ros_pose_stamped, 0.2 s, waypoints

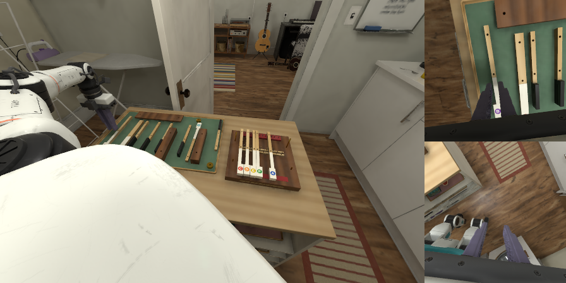R 310 -290 1075, 0 1 -100, -1 -100 -1, 40. L 158 815 878, 0 0 -100, 65 -76 0, 16. Base. Head 48 44. Camera 125 61 1350, 48 53 -70, 75 -67 0
right_pose: {position: {x: 0.3102, y: -0.2902, z: 1.0749}, orientation: {x: -1.000, y: 0.003, z: -0.001, w: 0.003}}
right_gripper: {position: 0.0398}
left_pose: {position: {x: 0.1576, y: 0.8149, z: 0.8777}, orientation: {x: 0.938, y: 0.346, z: 0.000, w: 0.001}}
left_gripper: {position: 0.0158}
base: {forward: 0.0000, left: 0.0000, turn_left: 0.000}
head: {pan: 0.842, tilt: 0.771}

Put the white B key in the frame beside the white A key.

right_pose: {position: {x: 0.3104, y: -0.2901, z: 1.0749}, orientation: {x: -1.000, y: 0.003, z: -0.001, w: 0.002}}
left_pose: {position: {x: 0.1575, y: 0.8147, z: 0.8769}, orientation: {x: 0.937, y: 0.350, z: 0.000, w: 0.002}}
base: {forward: -0.0001, left: 0.0000, turn_left: 0.000}
